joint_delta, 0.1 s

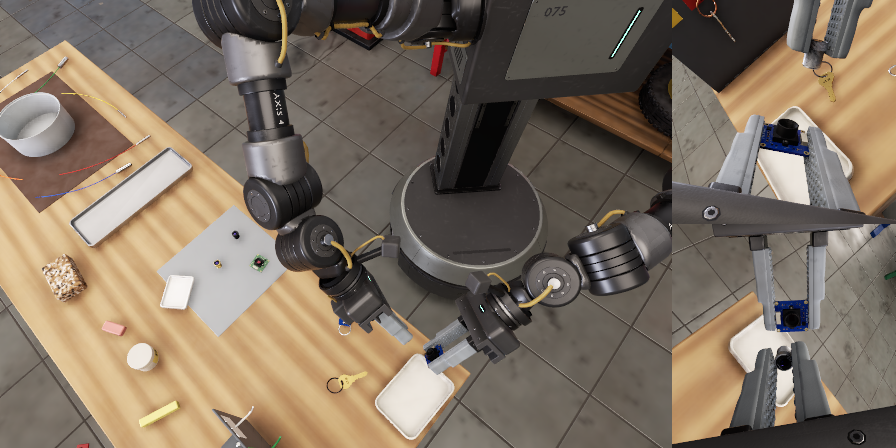R joints -44 136 1 102 17 22 -141, 587 -353 159, 43 60 -68, 75 18 63, 13. L joints 74 -14 -77 57 -32 -16 -149, 620 -300 121, 38 -78 -50, -81 -2 -59, 31. Torso joints 575. Camera 759 -419 819, -49 -4 -87, 4 100 -6

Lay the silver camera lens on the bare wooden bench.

R526496487485421539682496 L500500500500500500500490
